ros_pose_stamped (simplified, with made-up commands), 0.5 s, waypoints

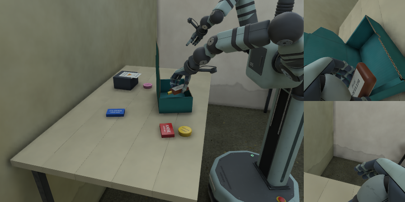R 384 -358 221, 55 -26 -80, -50 -86 -7, 81, tips 13 -10 103, 18 89 104, 3 90 105, -11 90 102. L 511 106 122, 23 7 -97, -39 92 -3, 44, tips 12 -13 104, 18 -69 105, 3 -70 105, -11 -70 102. Base. Camera 657 1011 525, -2 -89 -45, -100 3 -2
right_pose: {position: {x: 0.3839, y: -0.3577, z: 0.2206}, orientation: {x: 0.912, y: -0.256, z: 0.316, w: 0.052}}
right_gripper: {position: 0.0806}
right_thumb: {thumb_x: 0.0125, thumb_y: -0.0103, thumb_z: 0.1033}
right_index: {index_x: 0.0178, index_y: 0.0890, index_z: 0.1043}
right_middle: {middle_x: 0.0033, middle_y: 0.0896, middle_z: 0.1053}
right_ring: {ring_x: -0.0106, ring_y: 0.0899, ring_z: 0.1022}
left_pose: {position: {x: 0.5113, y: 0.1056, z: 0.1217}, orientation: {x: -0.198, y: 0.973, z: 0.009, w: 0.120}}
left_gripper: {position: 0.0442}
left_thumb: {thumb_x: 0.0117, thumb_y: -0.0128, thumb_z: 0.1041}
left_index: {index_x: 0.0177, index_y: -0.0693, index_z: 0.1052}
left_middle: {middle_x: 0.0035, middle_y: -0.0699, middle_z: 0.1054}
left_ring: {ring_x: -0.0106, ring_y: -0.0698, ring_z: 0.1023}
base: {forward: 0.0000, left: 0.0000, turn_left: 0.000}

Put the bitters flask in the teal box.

right_pose: {position: {x: 0.3841, y: -0.3581, z: 0.2204}, orientation: {x: 0.912, y: -0.256, z: 0.316, w: 0.052}}
left_pose: {position: {x: 0.5097, y: 0.0520, z: 0.0760}, orientation: {x: -0.219, y: 0.970, z: 0.009, w: 0.107}}
left_gripper: {position: 0.0294}
left_thumb: {thumb_x: 0.0128, thumb_y: -0.0293, thumb_z: 0.1011}
left_index: {index_x: 0.0174, index_y: -0.0589, index_z: 0.1044}
left_middle: {middle_x: 0.0036, middle_y: -0.0654, middle_z: 0.1041}
left_ring: {ring_x: -0.0104, ring_y: -0.0684, ring_z: 0.1021}
